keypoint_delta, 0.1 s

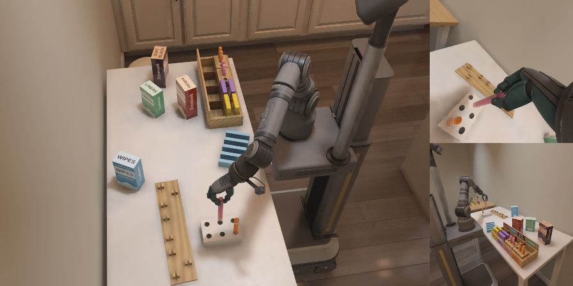R 24 1152 750, -1 100 -1, -99 -1 -17, 8, tips 12 27 104, 18 46 105, 3 49 105. Base. Camera 1373, 0 76 65, 100 -1 0

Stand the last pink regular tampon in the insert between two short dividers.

R477451543491501499507501502t501508498i499494498m500497499 B500500500
